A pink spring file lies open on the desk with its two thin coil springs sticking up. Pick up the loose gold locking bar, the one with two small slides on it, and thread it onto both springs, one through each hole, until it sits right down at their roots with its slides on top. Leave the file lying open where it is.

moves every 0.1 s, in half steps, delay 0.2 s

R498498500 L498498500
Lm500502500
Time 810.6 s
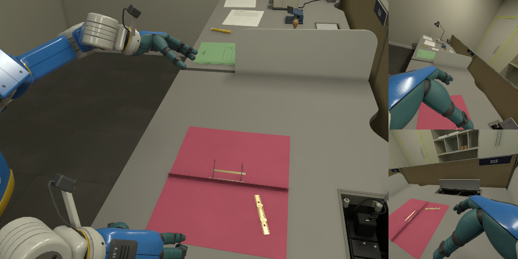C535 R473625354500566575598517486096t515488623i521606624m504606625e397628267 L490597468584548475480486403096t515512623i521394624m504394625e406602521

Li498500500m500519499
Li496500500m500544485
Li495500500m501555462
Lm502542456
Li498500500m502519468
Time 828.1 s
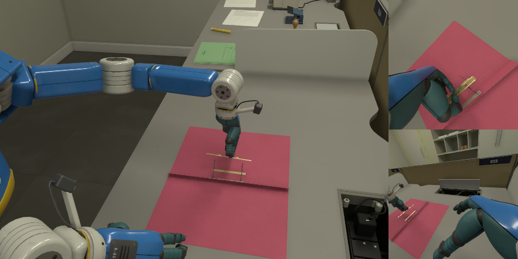C535 R473625354500566575597517485096t515488623i521606624m504606625e397628267 L517670457486582444481443420003t518467607i518442608m507456568e438616490

L496504493
L497506493
L497506493
L497506493
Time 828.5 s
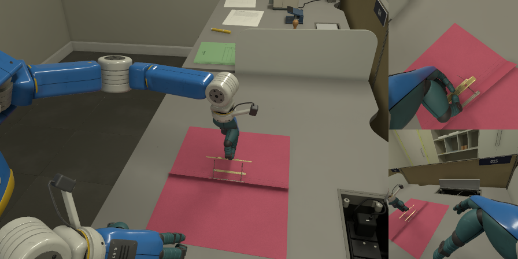C535 R473625354500566575598517486096t515488623i521606624m504606625e397628267 L517671456492584446479445419003t518467607i518442608m507456568e437616492

L497506495
L497502497
hold
hold
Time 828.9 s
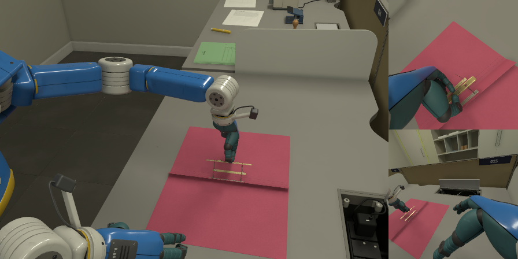C535 R473625354500566575597517485096t515488623i521606624m504606625e397628267 L517673455492584446479445419003t518467607i518442608m507456568e437617492

hold
L497506495502500500500
L495514488504500499500
L494520482511500496500
L494520480515500495500
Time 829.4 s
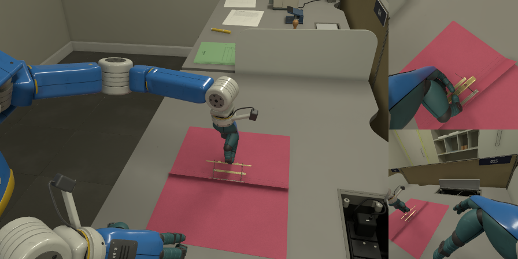C535 R473625354500566575597517485096t515488623i521606624m504606625e397628267 L517673455492584446479446419003t518467607i518442608m507456568e437618491

L492520480520502494500
L494518482522500495500
L494516484524500493500
L495512486524500493500
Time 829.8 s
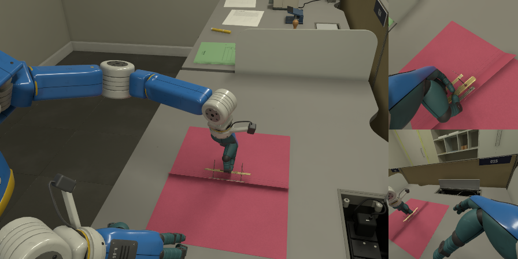C535 R473625354500566575597517485096t515488623i521606624m504606625e397628267 L516678451494590456477456413003t518467607i518442608m507456568e438619489

L496508489520500494500
L496506491515500497500
L497504495
L497502497
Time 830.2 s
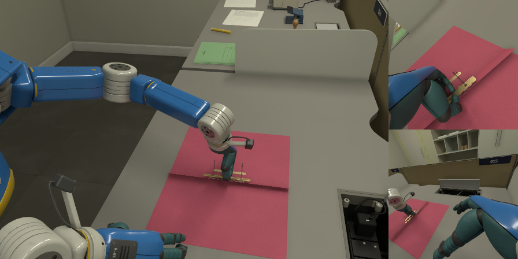C535 R473625354500566575597517485096t515488623i521606624m504606625e397628267 L516682449498595470476470408003t518467607i518442608m507456568e439620486

L498500500
hold
hold
hold
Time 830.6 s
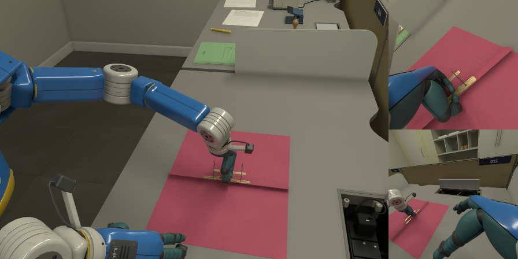C535 R473625354500566575597517485096t515488623i521606624m504606625e397628267 L515682448498596472476472407003t518467607i518442608m507456568e440620484

Lt500499500i501502499
Lt500501500i500501500
Lt500502500i500498500
Lt500504501i499495500
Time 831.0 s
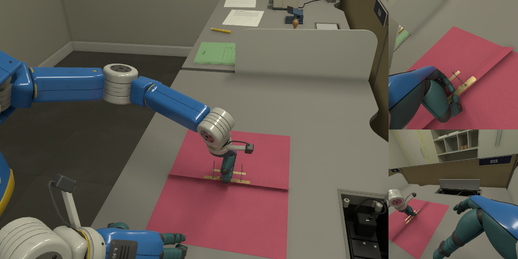C535 R473625354500566575597517485096t515488623i521606624m504606625e397628267 L515683448498596472476472407003t518467607i518442608m507456568e440621484

Lt500502500i499494500m500500501
Lm500500503
Lm500500505
Li500500499
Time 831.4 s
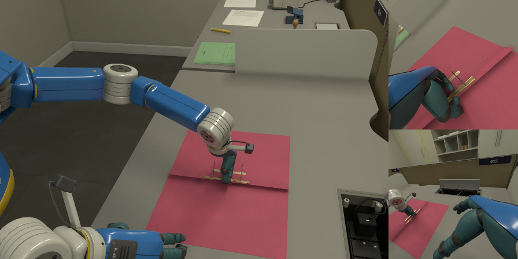C535 R473625354500566575597517485096t515488623i521606624m504606625e397628267 L515683448498596472476472407009t518470607i518437608m507456568e440621484

L497490503m500500503
L499480506
L500462510t500502500i500498500m499500501
L500446516
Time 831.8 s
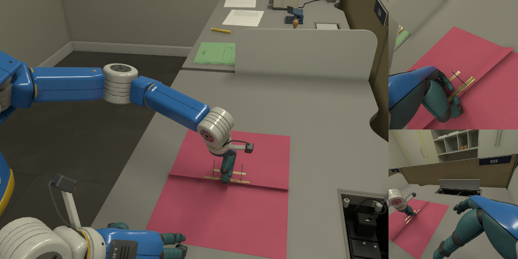C535 R473625354500566575597517485096t515488623i521606624m504606625e397628267 L515682448498596472476472407009t518470607i518436608m507456573e440620485

L499428522t499510500i499488500m500500501e500460516
L498414524t497514501i498486500m500500501
L500406527
L500410525t499506500
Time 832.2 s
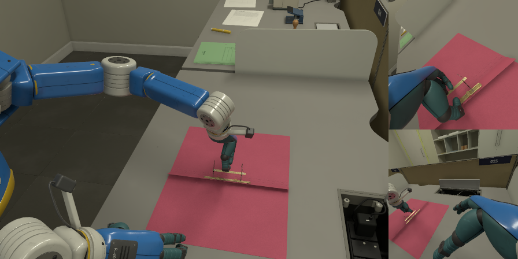C535 R473625354500566575597517486096t515488623i521606624m504606625e397628267 L516671452498596472476472407018t517476607i517429608m506457574e440616487

L499428520t500502500
L500448516
L500468510
L499484506
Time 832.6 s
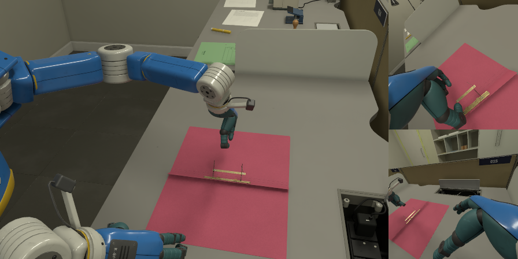C535 R473625354500566575597517485096t515488623i521606624m504606625e397628267 L516655456498596472476472407031t516485607i516421608m506457574e439608490

L498494501
hold
hold
hold
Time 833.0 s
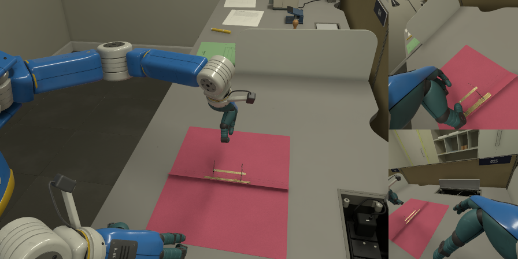C535 R473625354500566575597517485096t515488623i521606624m504606625e397628267 L516652457498596472476472407031t516485608i516421608m506457574e439606491

hold
hold
hold
hold
